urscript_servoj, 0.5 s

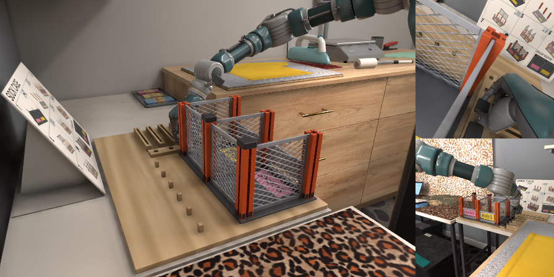R joints 52 60 -70 70 76 -33 20, 621 -382 39, 2 21 -98, 99 -12 -1, 10, tips 15 30 124, 15 66 125, 6 43 68, -10 40 61, -21 40 55. Torso joints 668. Base. Camera 1011 380 401, -48 -79 -39, -85 52 -1
servoj([0.9017, 1.0488, -1.2219, 1.2291, 1.3341, -0.5682, 0.3552])
rq_move(229)
set_thumb([0.015, 0.030, 0.124])
set_index([0.015, 0.066, 0.125])
set_middle([0.006, 0.043, 0.068])
set_ring([-0.010, 0.040, 0.061])
set_little([-0.021, 0.040, 0.055])
set_torso([0.668])
set_base([0.000, 0.000, 0.0000])

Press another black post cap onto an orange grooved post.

servoj([0.9955, 1.1393, -1.1672, 1.3674, 1.3256, -0.7319, 0.4075])
rq_move(255)
set_thumb([0.019, 0.062, 0.111])
set_index([0.021, 0.036, 0.111])
set_middle([0.006, 0.043, 0.064])
set_ring([-0.010, 0.042, 0.056])
set_little([-0.021, 0.041, 0.052])
